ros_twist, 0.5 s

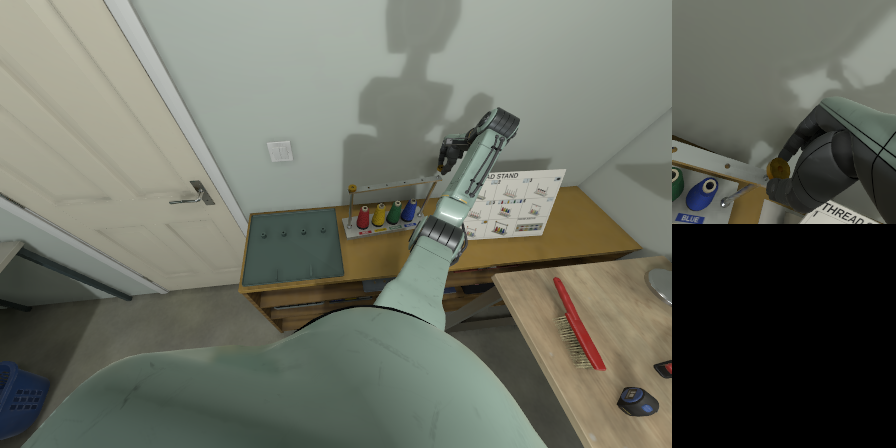R 859 -62 326, 0 1 -100, 94 35 0, 13, tips 20 34 149, 21 79 150, 8 54 75, -13 52 67. Base. Head 24 54. Camera 97 29 865, 54 24 -81, 41 -91 0

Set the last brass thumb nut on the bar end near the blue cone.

twist: {linear: {x: 0.015, y: -0.007, z: -0.030}, angular: {x: 0.00, y: 0.00, z: 0.00}}
gripper: {position: 0.000}
thumb: {thumb_x: 0.000, thumb_y: 0.000, thumb_z: 0.000}
index: {index_x: 0.000, index_y: 0.000, index_z: 0.000}
middle: {middle_x: 0.000, middle_y: 0.000, middle_z: 0.000}
ring: {ring_x: 0.000, ring_y: 0.000, ring_z: 0.000}
cmd_vel: {linear: {x: 0.000, y: 0.000}, angular: {z: 0.000}}
head: {pan: 0.00, tilt: 0.00}
